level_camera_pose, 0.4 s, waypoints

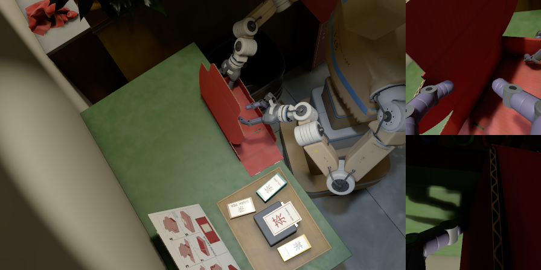R -173 1675 796, -53 77 -35, 58 2 -82, 3, tips 0 -12 142, 0 8 141. L -59 1509 617, -86 45 25, 42 34 84, 43, tips 0 30 145, 0 -29 147. Base. Camera 2549, -13 93 33, 99 14 0
R457919449447577465558502418003t500500500i500500500 L485877404414545525542534584043t500500500i500500500 B500500500

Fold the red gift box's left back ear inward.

R457920449448578465558502418000t500522488i500469480 L471873394414545524542534584043
